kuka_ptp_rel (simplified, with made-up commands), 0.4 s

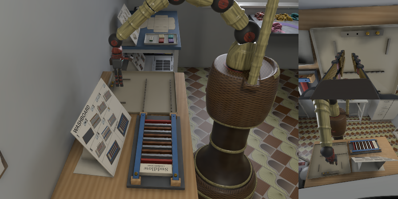R joints -12 44 28 62 1 47 -3, 729 147 114, -1 1 -100, 24 -97 -1, 24. Torso joints 322. Base. Camera 154 1376 950, 24 -77 -59, -96 -29 -1

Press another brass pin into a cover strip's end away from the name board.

PTP_REL {A1 5.06, A2 14.13, A3 -7.34, A4 -14.46, A5 -0.03, A6 7.63, A7 -5.04}
